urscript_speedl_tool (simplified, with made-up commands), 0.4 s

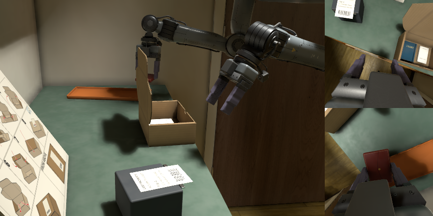R -57 323 1341, -5 99 -16, -96 0 26, 67. L 161 281 848, -50 85 -17, -32 1 95, 77. Base. Camera 1242, 1 33 94, 100 -2 0

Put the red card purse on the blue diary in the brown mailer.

right: speedl(in_tool([0.189, -0.142, 0.021, -0.12, 0.00, 0.70]), a=5)
right: rq_move(101)
left: speedl(in_tool([0.000, 0.000, 0.000, 0.00, 0.00, 0.00]), a=5)
left: rq_move(47)
set_base([0.000, 0.000, 0.000])
